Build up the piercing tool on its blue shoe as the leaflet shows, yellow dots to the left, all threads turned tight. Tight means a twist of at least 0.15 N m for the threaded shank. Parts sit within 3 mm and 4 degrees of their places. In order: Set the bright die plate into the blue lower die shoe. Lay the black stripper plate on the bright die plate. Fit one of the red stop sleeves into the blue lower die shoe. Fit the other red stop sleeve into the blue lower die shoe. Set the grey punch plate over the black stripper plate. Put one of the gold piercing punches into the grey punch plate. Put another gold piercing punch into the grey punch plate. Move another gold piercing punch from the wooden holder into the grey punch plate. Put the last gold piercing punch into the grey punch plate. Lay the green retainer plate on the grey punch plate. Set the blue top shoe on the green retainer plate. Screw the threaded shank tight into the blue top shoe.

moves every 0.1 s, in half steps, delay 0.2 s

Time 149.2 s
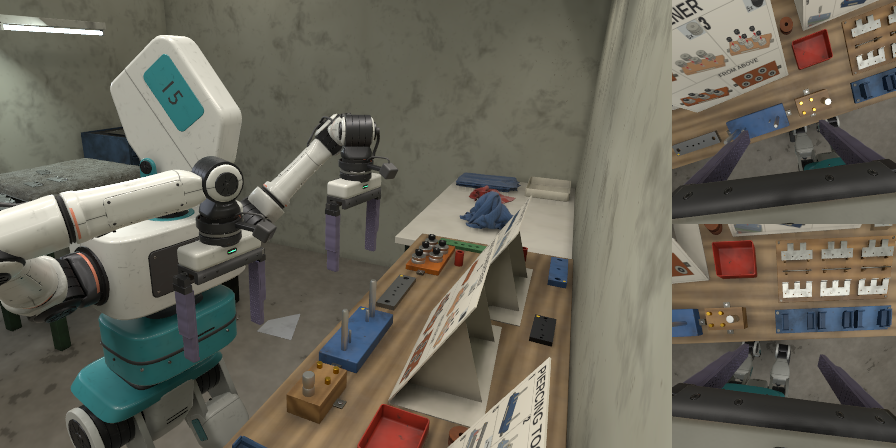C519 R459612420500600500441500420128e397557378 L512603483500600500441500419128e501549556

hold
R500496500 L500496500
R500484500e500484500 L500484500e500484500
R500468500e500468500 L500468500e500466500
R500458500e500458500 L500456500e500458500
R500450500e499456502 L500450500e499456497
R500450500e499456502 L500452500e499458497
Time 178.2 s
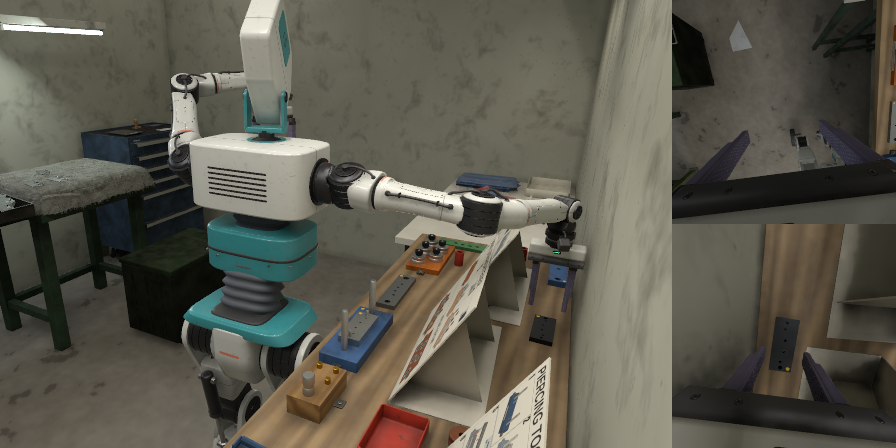C519 R643654530500600500411500546068e579579492 L447587675500600500591500459128e382529638

R502520501500502500500
R502538501
R502554501
R502560501
R502556501
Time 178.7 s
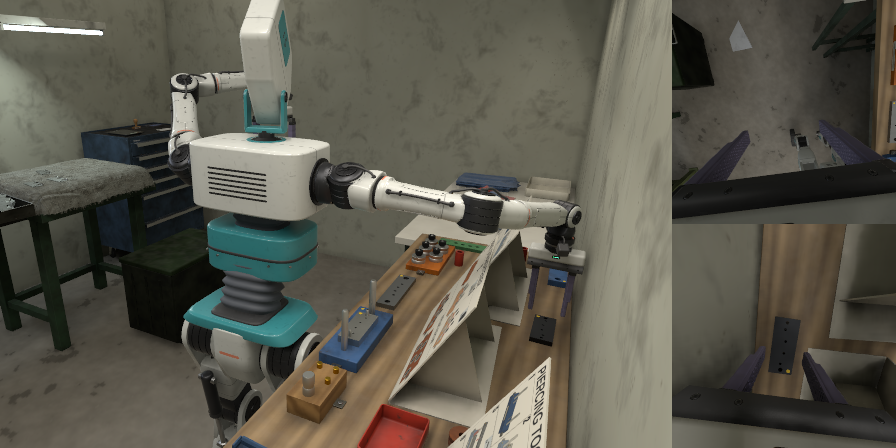C519 R643661530500600500411500546068e580578494 L447587675500600500591500459128e382529638

R500542500
R500526500
R500512500
hold
R500500500
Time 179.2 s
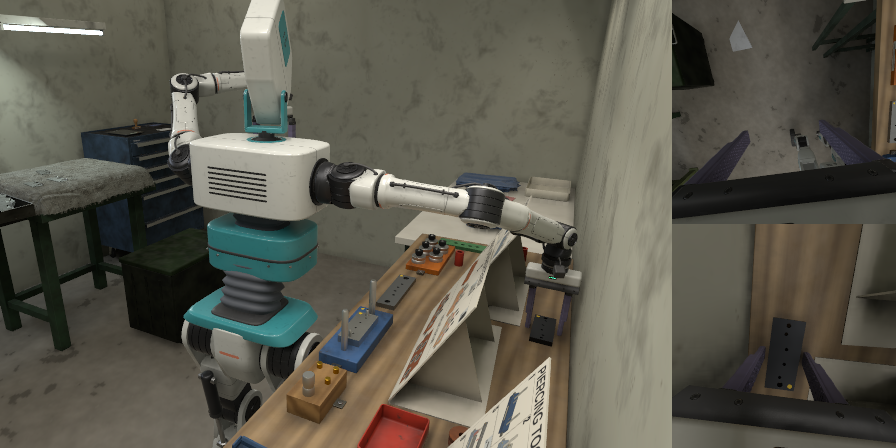C519 R644673530500600500411500546068e582577498 L447587675500600500591500459128e382529638

hold
R500500500500500500460
R500500500500500500460
R500500500500500500460
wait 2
R500500500500500500460
R500500500500500500490
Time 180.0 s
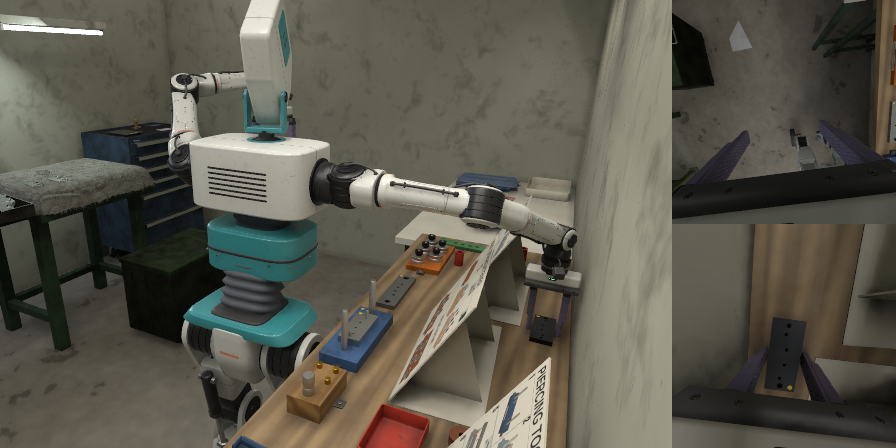C519 R644673530500600500411500546056e582577498 L447587675500600500591500459128e382529638

R500500500500500500490
R500500500500500500490
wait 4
R500488500
R500474500
R501450503
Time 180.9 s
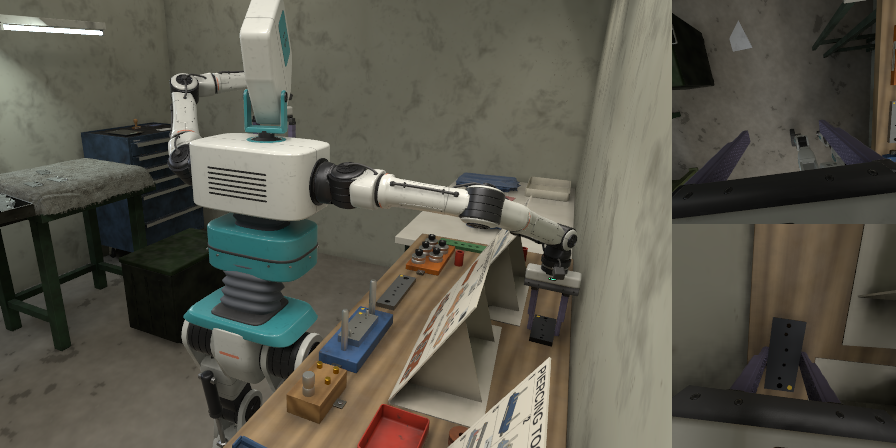C519 R643673530500600500411500546056e582577498 L447587675500600500591500459128e382529638

R501430504
R502412507
R501402509
R502400513
R502400518500502500500
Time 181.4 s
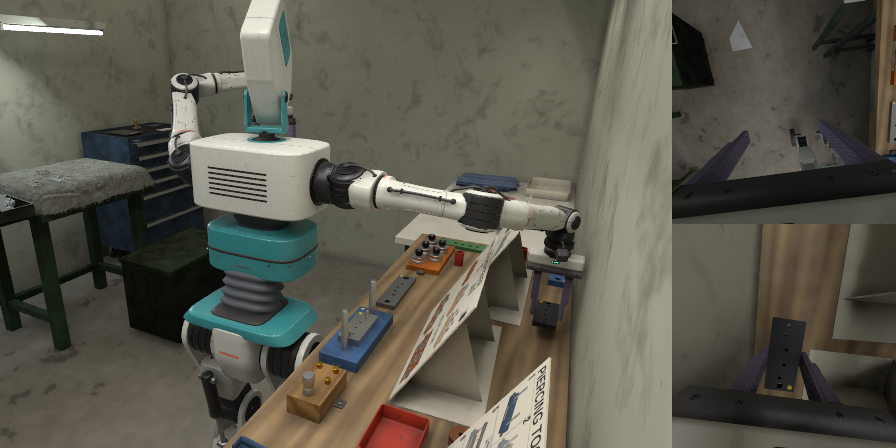C519 R644656531500600500411500546056e579578493 L447587675500600500591500459128e382529638

R502394524
R503388529
R501380539500502500500
R499376551
R492382563501502498500
